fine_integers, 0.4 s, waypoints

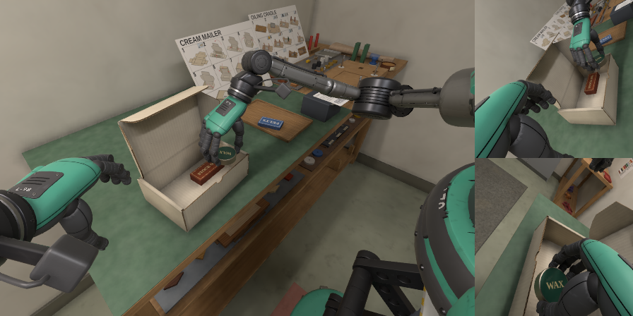R 505 -41 110, -1 1 -100, 22 98 0, 49, tips 15 15 125, 22 78 126, 4 79 125, -12 73 121, -28 74 109. L 489 237 201, 19 -27 -94, -53 78 -33, 80, tips 15 1 124, 21 -94 125, 4 -94 125, -12 -95 122, -27 -95 107. Base. Camera 213 290 477, 47 -60 -65, -79 -61 -1
50478,-4065,10962,-3420,-31114,-79,4886,1541,1458,12460,2163,7763,12556,396,7925,12535,-1250,7289,12150,-2790,7442,10942,48906,23696,20107,-8796,28681,-4915,8047,1500,144,12412,2111,-9391,12505,431,-9415,12518,-1241,-9488,12151,-2724,-9494,10702,0,0,0

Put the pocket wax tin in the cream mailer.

52283,635,10688,-2895,-31263,-64,3385,1606,2645,12344,2123,7050,12470,414,7415,12447,-1249,7266,12150,-2795,7424,10942,48895,23702,20107,-8795,28682,-4934,8036,1507,143,12416,2110,-9411,12503,433,-9436,12518,-1238,-9508,12149,-2724,-9560,10730,-2,3,2
